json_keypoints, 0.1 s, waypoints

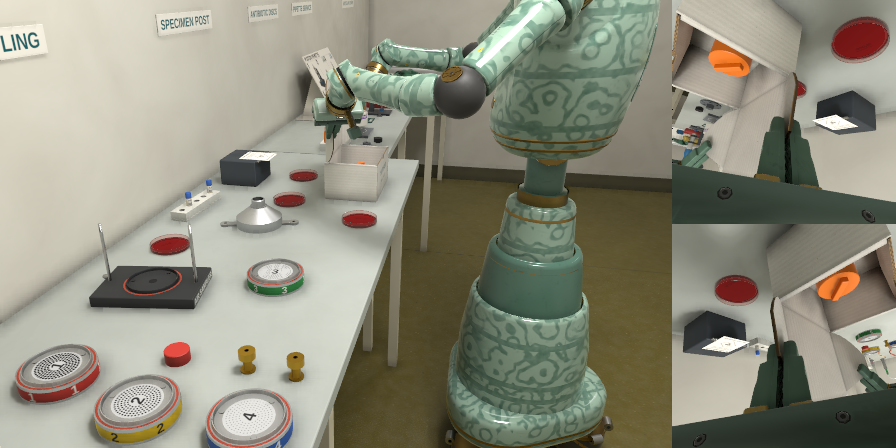R 531 -156 192, 34 63 -70, -89 46 -1, 2. L 531 130 192, 33 -63 -70, 89 45 1, 2. Base. Camera 197 1453 523, 22 -89 -39, -97 -23 -1
{"right": {"points": [490.4, -231.8, 275.6, 540.7, -161.1, 192.0, 520.9, -150.8, 191.8]}, "left": {"points": [492.0, 206.0, 276.6, 541.2, 135.2, 192.4, 521.3, 125.1, 192.2]}, "base": [0.0, 0.0, 0.000]}

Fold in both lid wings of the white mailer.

{"right": {"points": [460.0, -211.5, 274.6, 526.2, -155.8, 190.6, 509.1, -140.4, 190.5]}, "left": {"points": [461.6, 185.4, 276.5, 526.7, 129.4, 191.9, 509.4, 114.1, 192.0]}, "base": [-0.1, 0.1, 0.000]}
